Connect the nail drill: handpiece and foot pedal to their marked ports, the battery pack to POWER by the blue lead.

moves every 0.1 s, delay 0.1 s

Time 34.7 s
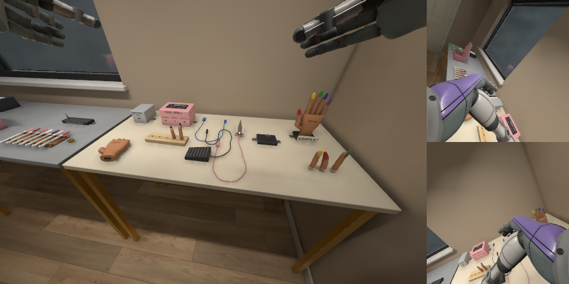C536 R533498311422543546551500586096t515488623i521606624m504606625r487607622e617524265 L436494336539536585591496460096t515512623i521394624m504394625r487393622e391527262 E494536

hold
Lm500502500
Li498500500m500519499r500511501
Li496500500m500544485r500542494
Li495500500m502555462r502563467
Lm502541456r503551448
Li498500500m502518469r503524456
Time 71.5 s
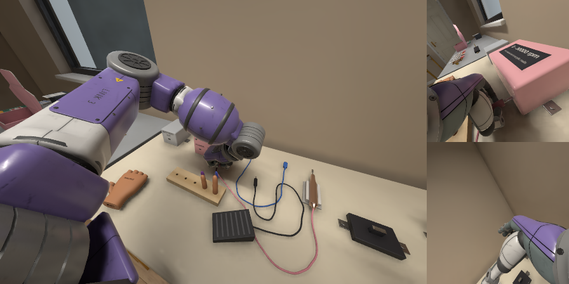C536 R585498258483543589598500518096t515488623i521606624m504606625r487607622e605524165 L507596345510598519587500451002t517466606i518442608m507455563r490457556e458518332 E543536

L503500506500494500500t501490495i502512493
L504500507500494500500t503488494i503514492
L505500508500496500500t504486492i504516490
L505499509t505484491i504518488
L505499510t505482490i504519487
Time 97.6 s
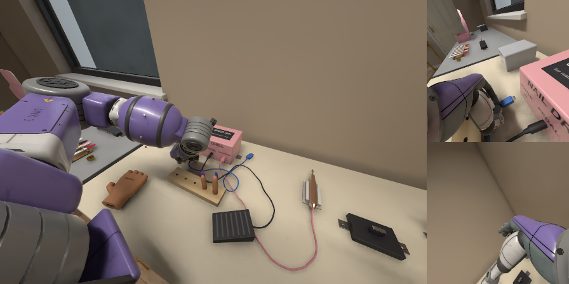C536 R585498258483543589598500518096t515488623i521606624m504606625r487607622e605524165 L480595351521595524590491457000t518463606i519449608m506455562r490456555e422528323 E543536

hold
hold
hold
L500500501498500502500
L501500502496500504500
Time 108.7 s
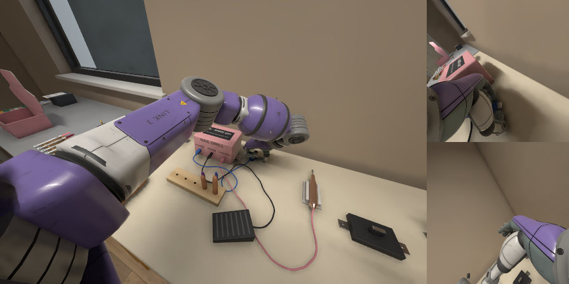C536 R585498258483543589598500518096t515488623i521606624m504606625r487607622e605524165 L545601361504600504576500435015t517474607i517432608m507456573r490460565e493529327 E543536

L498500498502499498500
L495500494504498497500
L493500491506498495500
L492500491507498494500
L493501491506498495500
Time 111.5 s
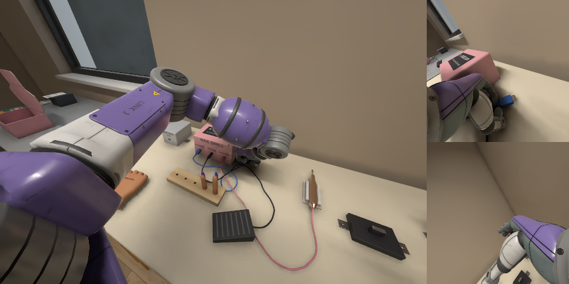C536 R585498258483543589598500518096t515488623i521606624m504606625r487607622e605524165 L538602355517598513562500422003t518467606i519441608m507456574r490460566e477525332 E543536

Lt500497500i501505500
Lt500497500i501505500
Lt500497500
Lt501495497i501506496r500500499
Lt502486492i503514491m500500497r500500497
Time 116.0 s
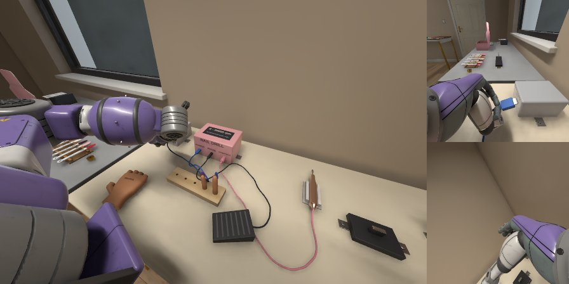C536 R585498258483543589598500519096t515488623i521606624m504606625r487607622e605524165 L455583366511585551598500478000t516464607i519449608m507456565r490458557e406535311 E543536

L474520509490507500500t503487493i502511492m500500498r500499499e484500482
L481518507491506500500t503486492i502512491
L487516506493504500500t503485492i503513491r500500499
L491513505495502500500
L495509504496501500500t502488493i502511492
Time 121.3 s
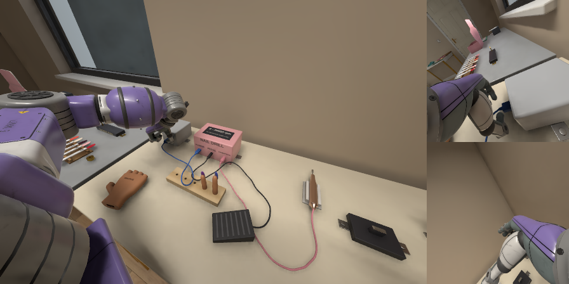C536 R585498258483543589598500518096t515488623i521606624m504606625r487607622e605524165 L446590377501599510596501473023t518480606i517429608m507456574r490460566e413532317 E543536

L523476489512503496500t499514516i499483516
L529479489515503494500t501511510
L533480488517504494500t503507505i501495503
L536480486517504493500t502503501
L540482483515505494500t500503501
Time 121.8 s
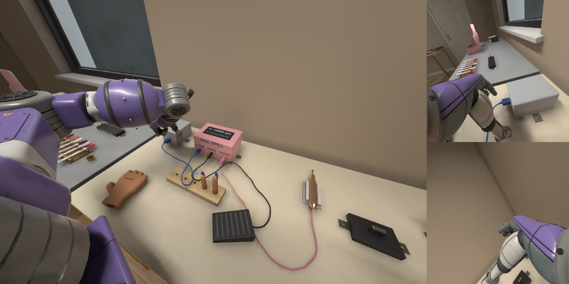C536 R585498258483543589598500518096t515488623i521606624m504606625r487607622e605524165 L459577371511593534595500467053t516499624i515406626m507456574r490460566e411532316 E543536

Re499500500 L544484481514505495500t498502500e519489514
L547486479512506495500t498501500
L547490478508506496500
L547493476505506498500
L547494476503506499500
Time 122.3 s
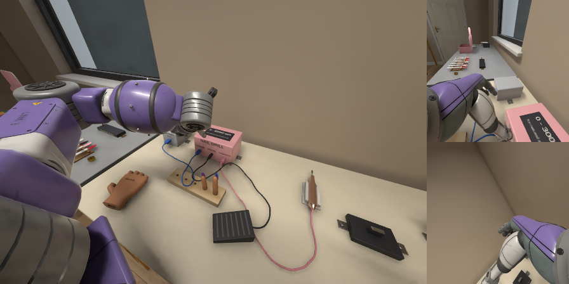C536 R585499258483543589598500518096t515488623i521606624m504606625r487607622e605525165 L484569362525581554591500458055t515501625i515405626m507456574r490460566e422528324 E543536

L548496475501506499500e548475516
L547497474500506499500e551470511
Re500500499 L545499473499506500500e552477507
L544500470498506500500e553476502
L542501466497507500500e553471496
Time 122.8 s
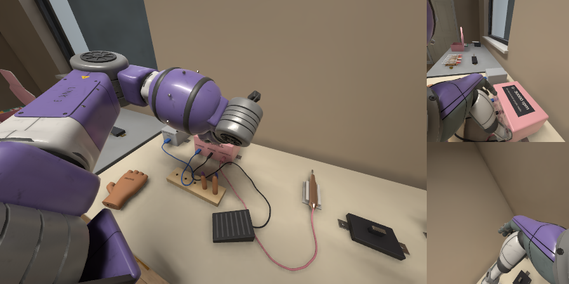C536 R585498258483543589598500518096t515488623i521606624m504606625r487607622e605524165 L509566347532579553586500448055t515501625i515405626m507456574r490460566e448516331 E543536

L538503462497507501500e551471492
L532505459496507501500e547477489
L526508455494507501500e542487489
L518511453493506501500e538488487
L511514452492506502500e534492488
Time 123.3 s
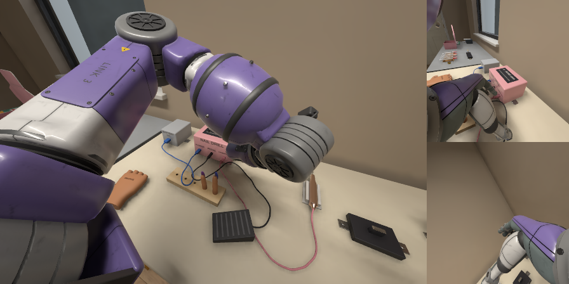C536 R585498258483543589598500518096t515488623i521606624m504606625r487607622e605524165 L528568326536582543579498438055t515501625i515405626m507456574r490460566e476504327 E543536

L506516454491506502500e528499491
L502519459490506502500
L499522466491506503500
L496522476492505503500
L495519485493503503500
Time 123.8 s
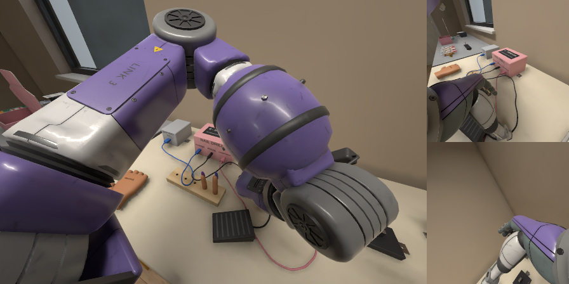C536 R585498258483543589598500518096t515488623i521606624m504606625r487607622e605524165 L531578302537589527572491431055t515501625i515405626m507456574r490460566e491504322 E543536

L495514492495502502500
L497508497497501501500
hold
hold
hold
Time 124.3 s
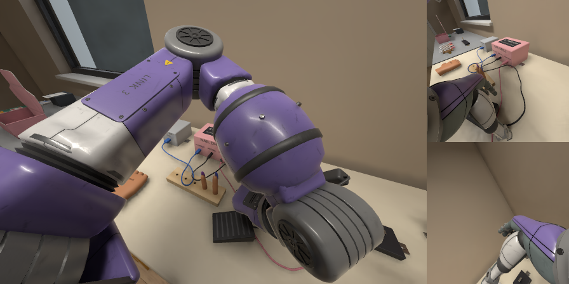C536 R585498258483543589598500518096t515488623i521606624m504606625r487607622e605524165 L529585297535592518570488430055t515501625i515405626m507456574r490460566e493509323 E543536

L501503500
L501507500499501501500
L501511500
L500512500499500502500
L501512499499500502500
L501513499498500501500
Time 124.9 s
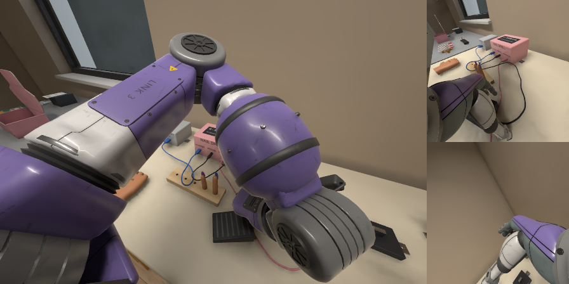C536 R585498258483543589598500518096t515488623i521606624m504606625r487607622e605524165 L530589297533593517570488429055t515501625i515405626m507456574r490460566e494512323 E543536

L500511499498500501500
L500508499
L501504497
L501502495
L501500492
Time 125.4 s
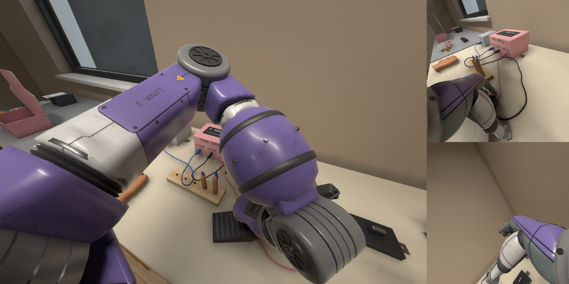C536 R585498258483543589598500518096t515488623i521606624m504606625r487607622e605524165 L530594296531594515570488430055t515501625i515405626m507456574r490460566e496515323 E543536

L501500491
L501500491
L501500491
L501500490
L501500490i499502500
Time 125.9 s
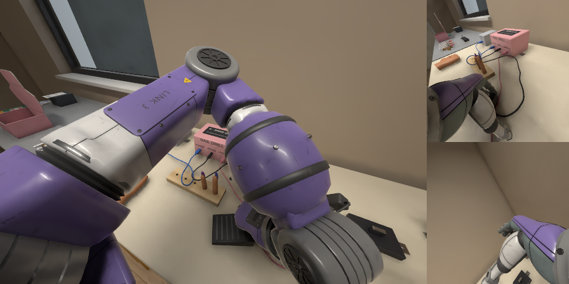C536 R585498258483543589598500518096t515488623i521606624m504606625r487607622e605524165 L531594292532594515570488429056t515501625i516404625m507456574r490460566e500516321 E543536

L501500490e509497494
L501500491
L501500491i498502500
L501500492
L501500494
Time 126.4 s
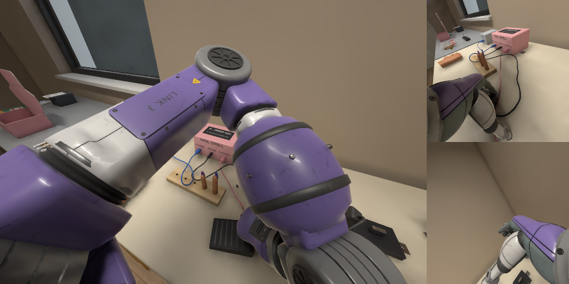C536 R585498258483543589598500518096t515488623i521606624m504606625r487607622e605524165 L531594287531594515570488429055t515501625i515405625m507456574r490460566e504515318 E543536

L501500495
L500500497
Li500502500
hold
hold
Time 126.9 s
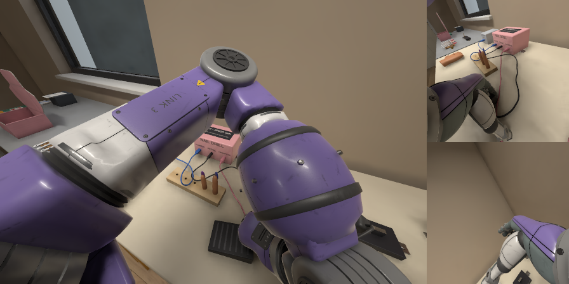C536 R585498258483543589598500518096t515488623i521606624m504606625r487607622e605524165 L531594285531594515570488429055t515501625i514406625m507456574r490460566e506516317 E543536

L501495503
L502489507501500499500
L503483510503499498500i500499500e493481499
L506479513504499497500e493471494
L510475514507498496500e494472494
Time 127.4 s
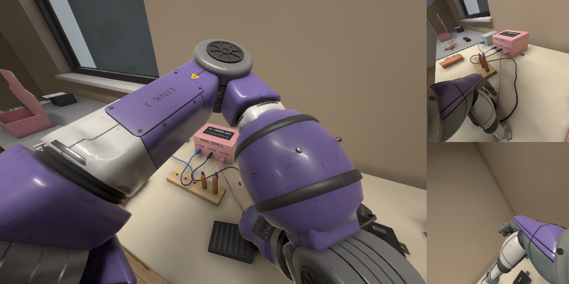C536 R585498258483543589598500518096t515488623i521606624m504606625r487607622e605524165 L532589287533593517570488430055t515501625i514406625m507456574r490460566e504512317 E543536

L512471516509496495500e495477493
L514470517510496495500
L514472516510497495500
L512476513508497496500
L509480511507497496500
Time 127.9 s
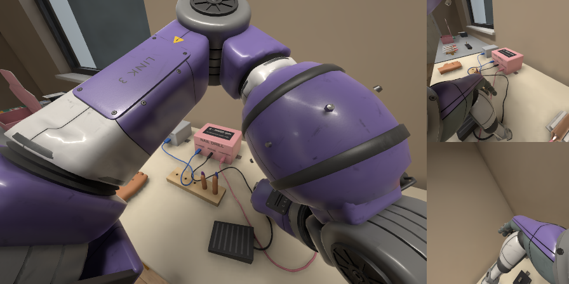C536 R585498258483543589598500518096t515488623i521606624m504606625r487607622e605524165 L539574296539586533573493432055t515501625i514406625m507456574r490460566e501499314 E543536

L507485509505498497500
L505489506504499498500
L502494503
L501498501
hold
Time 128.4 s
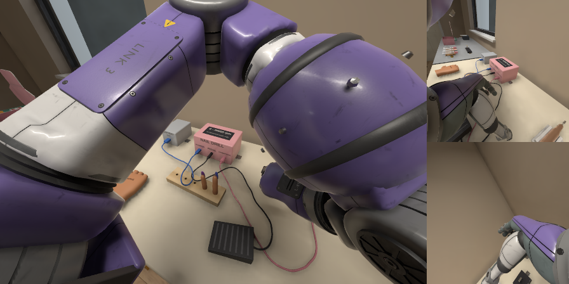C536 R585498258483543589598500518096t515488623i521606624m504606625r487607622e605524165 L542566301542581541575495434055t515501625i514406625m507456574r490460566e500496312 E543536

hold
hold
hold
hold
hold
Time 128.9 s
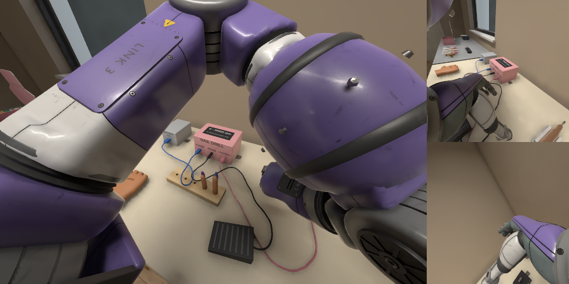C536 R585498258483543589598500518096t515488623i521606624m504606625r487607622e605524165 L542566301542581541575495434055t515501625i514406625m507456574r490460566e500496312 E543536

hold
hold
hold
hold
hold
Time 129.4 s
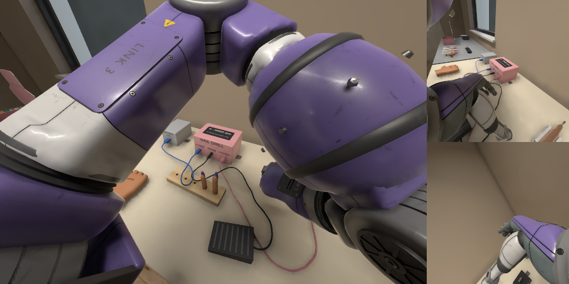C536 R585498258483543589598500518096t515488623i521606624m504606625r487607622e605524165 L542566301542581541575495434055t515501625i514406625m507456574r490460566e500496312 E543536

done
